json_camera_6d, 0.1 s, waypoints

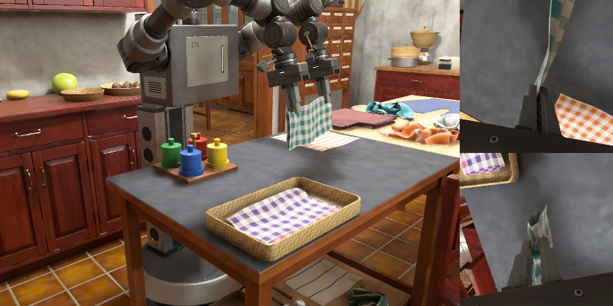R 183 -125 1115, 21 97 14, -72 6 69, 11. L 304 -170 1248, 21 97 14, -73 6 69, 2. Base. Camera 418, -1 -95 -30
{"right": {"position": [0.183, -0.125, 1.115], "rotation": [-0.660, 0.245, -0.710, -0.721, 0.058, 0.690], "gripper": 0.011}, "left": {"position": [0.304, -0.170, 1.248], "rotation": [-0.655, 0.245, -0.715, -0.725, 0.061, 0.686], "gripper": 0.002}, "base": [0.000, 0.000, 0.000]}

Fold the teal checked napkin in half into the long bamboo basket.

{"right": {"position": [0.239, -0.106, 1.041], "rotation": [-0.578, 0.256, -0.775, -0.753, 0.199, 0.627], "gripper": 0.009}, "left": {"position": [0.347, -0.154, 1.186], "rotation": [-0.576, 0.257, -0.776, -0.753, 0.201, 0.626], "gripper": 0.005}, "base": [0.000, 0.000, 0.000]}
